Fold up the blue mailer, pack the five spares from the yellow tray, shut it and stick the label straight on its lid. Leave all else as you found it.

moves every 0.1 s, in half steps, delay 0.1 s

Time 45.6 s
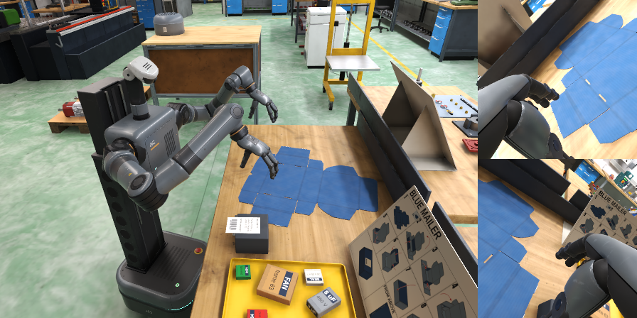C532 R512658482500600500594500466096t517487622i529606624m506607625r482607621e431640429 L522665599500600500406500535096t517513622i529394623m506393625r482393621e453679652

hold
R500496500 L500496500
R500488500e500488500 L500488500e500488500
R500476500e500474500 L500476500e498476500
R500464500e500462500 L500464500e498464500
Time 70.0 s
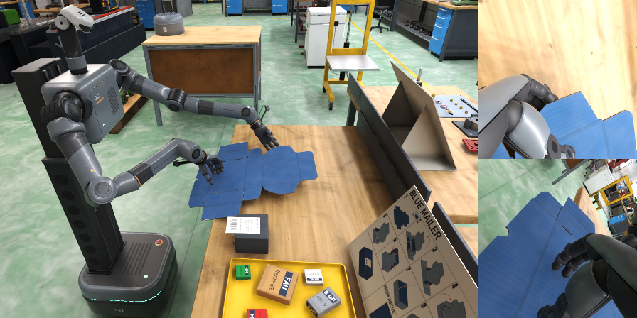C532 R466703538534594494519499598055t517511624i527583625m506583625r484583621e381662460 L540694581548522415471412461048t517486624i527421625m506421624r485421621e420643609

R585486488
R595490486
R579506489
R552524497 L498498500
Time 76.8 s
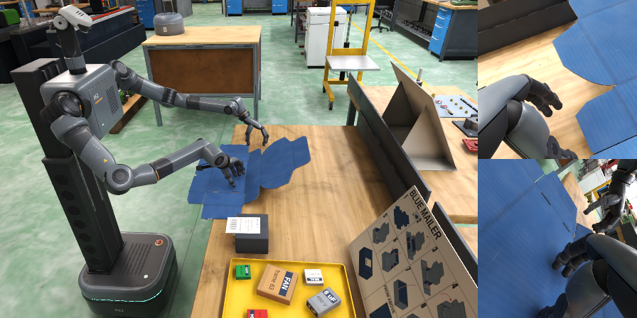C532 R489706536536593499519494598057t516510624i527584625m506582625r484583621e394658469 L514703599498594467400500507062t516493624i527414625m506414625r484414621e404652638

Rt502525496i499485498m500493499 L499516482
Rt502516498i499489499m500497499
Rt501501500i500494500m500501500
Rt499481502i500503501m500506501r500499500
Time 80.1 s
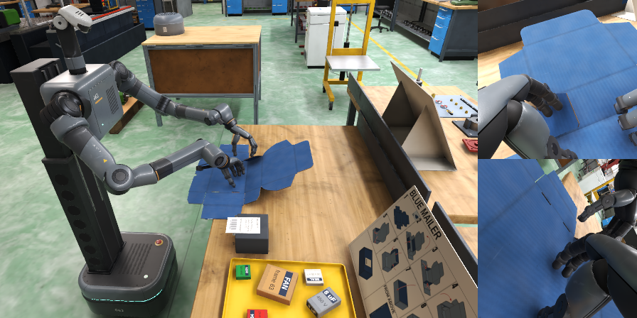C532 R489706536535593498519495598057t517510624i527585625m506583624r484584621e394657469 L498696569497591459400500507061t516493624i527415625m506414625r484414621e397660635

Rt505510499i500495500 L506506502
L506506504
Rt505510499
Ri499495501 L506504502
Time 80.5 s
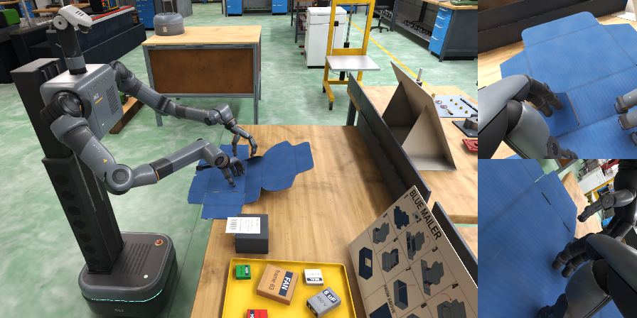C532 R489706536535593498519495598055t517512623i527584624m506583624r484584621e394657469 L498696569497591459400500507062t516493624i527414625m506414625r484414621e397660635

hold
Rt504507500
Rt504505500i500495500
Rt503504500 L502504504
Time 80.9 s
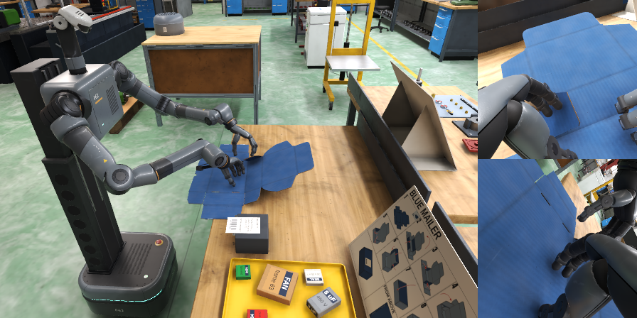C532 R489706537536593499519494598052t518514623i527583625m506583624r484584621e394658469 L498696569497591459400500507062t516493624i527414625m506414625r484414621e397659635

R498536496498500504500t503503501 L487498517
R498536494 L472492534
R498538494500500502500t503503501 L458488551
Rt503502501 L453490567
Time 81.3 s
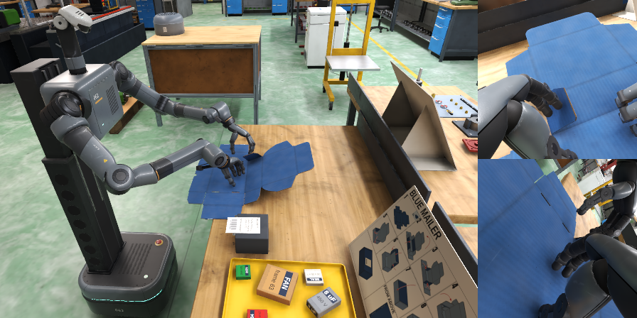C532 R489706537535594498519494598052t518514624i527582625m506583624r484584621e394658469 L493694575498591459400500507062t516493624i527414625m506414625r484414621e391660642

Rt503502500 L456498583
R499538492502500504500t503501500 L460506588502500500500i500501500
Ri500497500 L457508571507494492500
Rt503500501 L451508541513488485500
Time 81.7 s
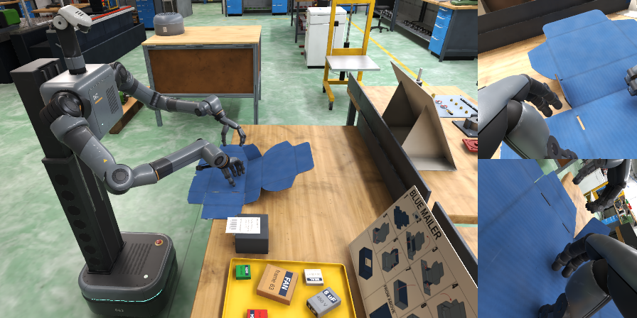C532 R489706537536593499519494598053t517513623i527582625m506583624r484584621e394658469 L483693592499592460400502506062t516493624i527414625m506414625r484414621e376658654

Ri500498500 L450508501517484479500
Rt503500501 L456506469518480477500
Rt503499500 L459506457518480475500
Ri500499499 L459506455520480475500
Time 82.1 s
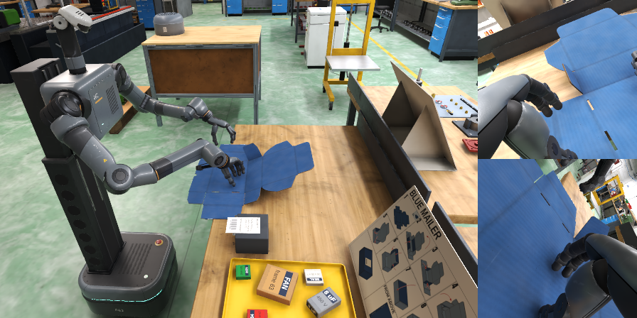C532 R489706537536593498519494598053t517513624i527582625m506583624r484584621e394658469 L472693592519594472402518494062t516493624i527414625m506414625r484414621e361666649

Rt503498500 L457508455520480473500e440542442
Rt503498501i500499500 L459506455520480473500
Rt503497501 L457506455520480473500
L459506455520480475500
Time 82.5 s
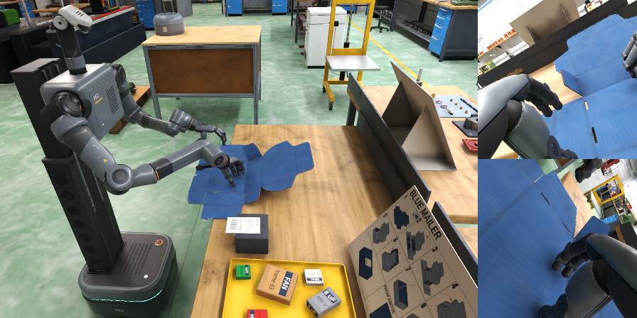C532 R489706537536593498519495598053t517513623i527582624m506583624r484584621e394658469 L463693585541591490409539483062t516493624i527414625m506414625r484414621e348674636

Rt503496501 L459508455518480475500
Ri500500501 L459508455518480473500
Rt503495501 L459508455520480473500e480508463
L461512455520480475500e494508468
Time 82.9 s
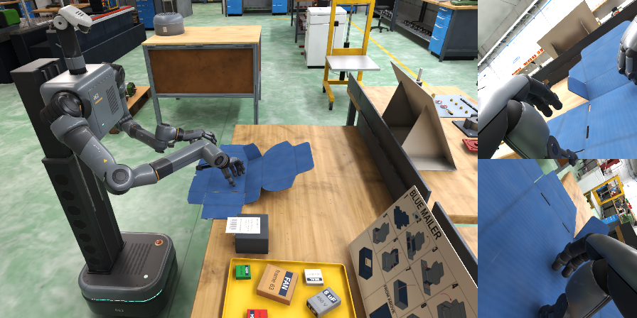C532 R489706537536593498519494598053t517513624i527581625m506583624r484584621e394658469 L453693577558581509422558476062t516493624i527414625m506414625r484414621e340677626

Rt503494500i500501500 L463518455518482475500
L469532458515484479500
L480554465509490487500
Rt503493501i500502500 L494572472
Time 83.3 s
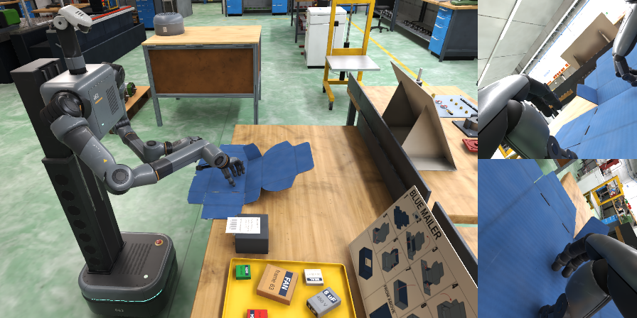C532 R489706537536593499519494598053t517512623i527581625m506583624r484584621e394658469 L445697569569568527437574475062t516493624i527414625m506414625r484414621e341678619

L507574478
Ri500503500 L521558481
Rt504492500 L539528487
L547494493500502506500
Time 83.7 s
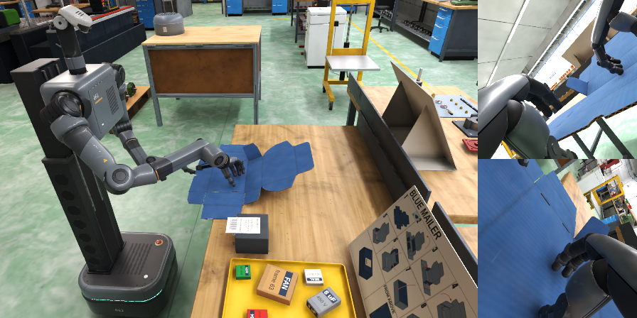C532 R489706537536593498519494598053t517513624i527581625m506583624r484584621e394658469 L446709564569567527438575475062t516493624i527414625m506414625r484414621e346680615

Rt504491500 L534466498497504512500e521500513
R499538490i500504500 L520450501493506522500e509498521
L522446501490508529500e498500506
Rt503491500 L534448498488510533500t501497500e505502490
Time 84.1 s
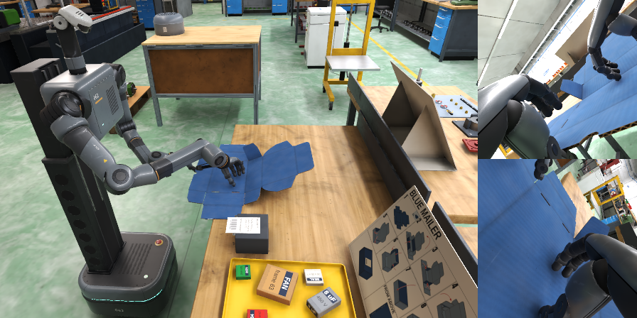C532 R489706537536593498519494598053t517512623i527581625m506583624r484584621e394658469 L452702564562575522430566475065t516496623i527414625m506414625r484414621e348680617

Rt504490500i500505500 L548452497488510535500e537502492
L560458496490512535500t501494501e572500503
L568470497492512536500t501493501e586496500
Rt504489501i500504500 L573480495492510532500t501492501e592490498
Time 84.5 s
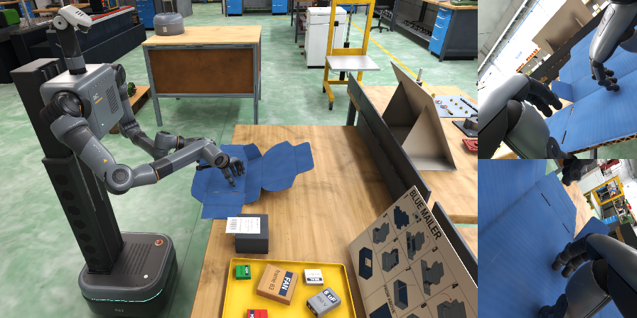C532 R489706537536593498519494598054t517512623i527582624m506583624r484584621e394658469 L460693564543589511413545478066t516497623i527414625m506414625r484414621e360680616

L577490493494506524500t501491501e588486498
L576500495497504512500t502490500
L575514495t503490500
L570526497500498502500t503489500
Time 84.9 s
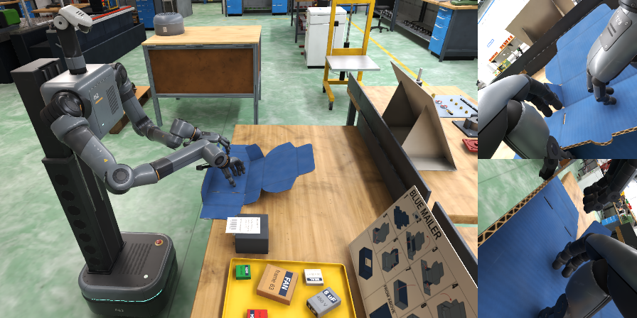C532 R489706537536593498519495598058t516509624i527584624m506583624r484584621e394658469 L474691562531595506407531481065t516496624i527414625m506414625r484414621e375677615

L558534498
Ri500501501 L544534499t502490500
Rt506492500 L526524500t502491500
Rt506493499 Lt504488500
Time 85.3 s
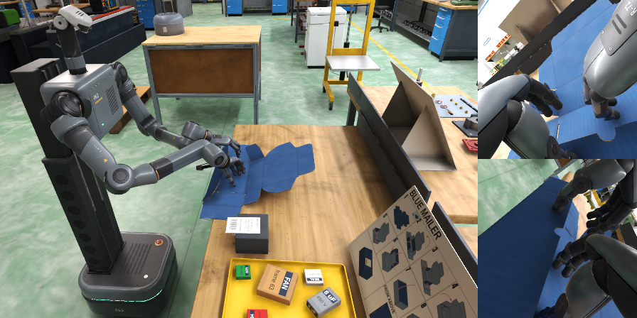C532 R489706537536593498519494598058t515510624i527585625m506583624r484584621e394658469 L483695561530595506407530481066t515497623i527414625m506414625r484414621e381676612

Rt507493499i500499500 Lt504486500
Lt505485500
L510514503500500498500
R497538490 L498500504500502496500t506484500
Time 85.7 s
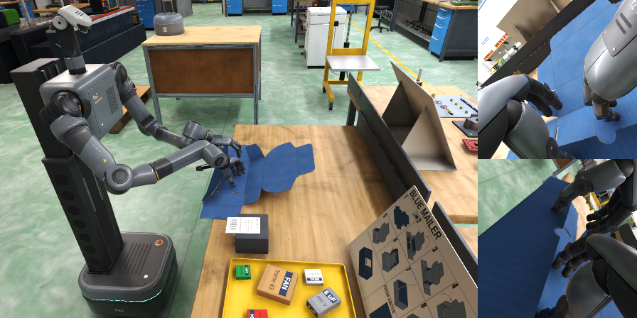C532 R489706537536593500519493598058t515509623i527585625m506583624r484584621e394658469 L483695561529596506406529481065t515496623i527414625m506414625r484414621e381676612

R497540490t508494501i500498500 L482486503500504496500t506483500
Rt508495501 L462480503t504486500e472506522
L447486507502500496500t502493500
R497542488t508496501i500498500 L441498508503498492500t500498500
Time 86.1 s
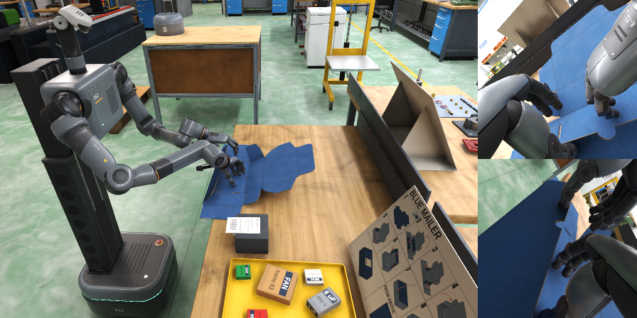C532 R489706537536593499519494598058t516509623i527584625m506583624r484584621e394658469 L476691562531595504406531484052t520483623i527414625m506414625r484414621e375677616

L441510508505494488500t500502501
Rt509497500 L445516506505492484500t499504501
Ri500497500 L453512507503494484500t498506500
L463490508494504498500t498507500
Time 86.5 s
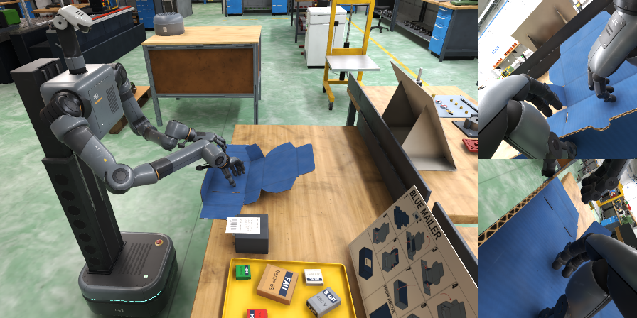C532 R489706537536593499519494598058t516508623i527584625m506583624r484584621e394658469 L464691564540591508411541481053t520484624i527414625m506414625r484414621e363679621

Rt509498501 L471468514485512511500t498507499
Rt510499501 L474462524481518519500e478492537
Ri500496500 L476470536478520523500t499503500e475488548
Rt510499501 L478488559478520525500
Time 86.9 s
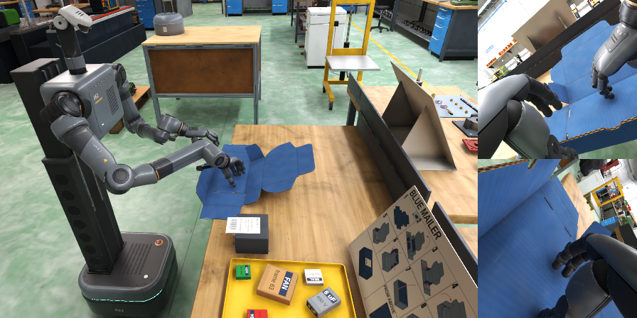C532 R489706537536593499518494598058t516509623i527584624m506583624r484584621e394658469 L456684568533594494406532486061t517491623i527414625m506414625r484414621e357677629

Ri500495501 L479504575478520523500
Rt510500501 L478514583478520523500
L480516585478520523500
Ri499495500 L482516585478520523500
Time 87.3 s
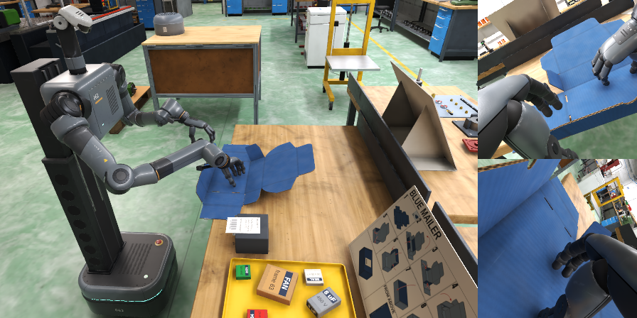C532 R489706537536593499518494598058t516509624i527584625m506583624r484584621e394658469 L449685583515595475401515497062t517493624i527414625m506414625r484414621e346669644

Rt511501501 L485520577480520523500
Ri499494500 L494540564483516519500
L509560545487510513500
Rt511502500 L525570522493504508500
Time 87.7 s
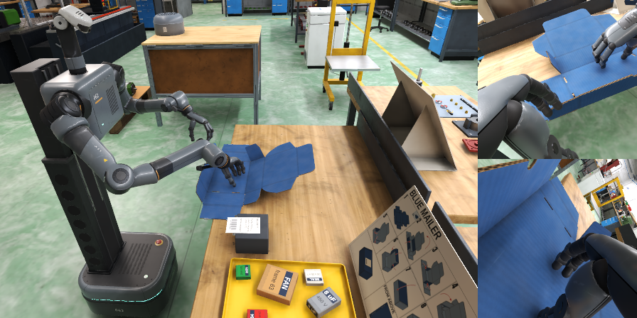C532 R489706537536593499518494598058t516509624i527584625m506583624r484584621e394658469 L445691598498592461400502510062t517493624i527414625m506414625r484414621e341661654

L542560505498502504500
Rt511503500i499494499 L559526494
L569494489
Ri499493499 L572482475i500499500
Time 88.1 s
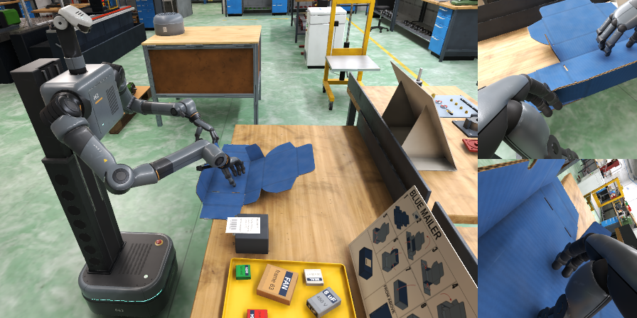C532 R489706537536593499518494598057t517509624i527583625m506583624r484584621e394658469 L454699599495591459401500512061t517493624i527415625m506414625r484414621e351663653

L565484460
R495542490t511503500 L550488443i500498500
Ri500495500 L532492434
L511496429
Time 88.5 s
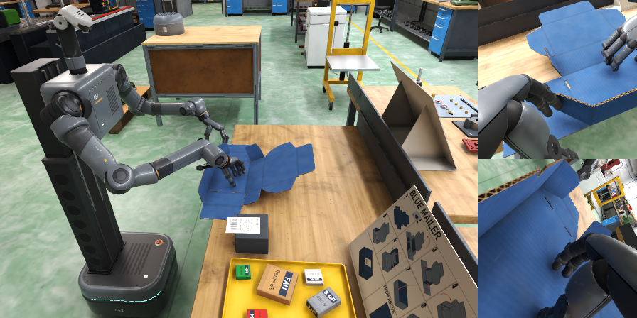C532 R489706537536593498518494598056t517509623i527582624m506583624r484584621e394658469 L465696590495591459401500512062t517493624i527415625m506414625r484414621e363667648

Rt511504501i500496501 L495500429
L486504441i500498500
L485506459
L493508480
